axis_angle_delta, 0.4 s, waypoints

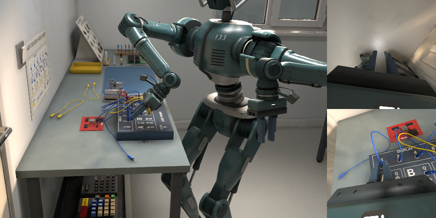R 438 -84 94, 59 -39 -70, -55 -84 1, 10. L 330 463 180, 4 17 -99, 97 -26 -1, 26. Base. Camera 1180 989 628, -60 -72 -36, -78 63 4

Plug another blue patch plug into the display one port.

right position: 1.0 -0.6 -0.2; rotation: 0.69 0.52 0.50 0.2; gripper: 0.0
left position: 0.0 0.0 -0.1
